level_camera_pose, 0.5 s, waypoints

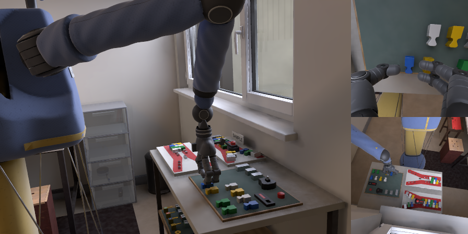R 83 495 1105, 0 100 0, 26 0 -97, 39, tips 0 -32 159, 15 30 160, -15 30 160. Camera 537, -2 21 98, 100 7 0
R521624526500600500526500403039t500500500i500500500m500500500

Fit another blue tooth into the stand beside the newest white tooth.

R521627526500600500526500403025t500508500i500493500m500493500
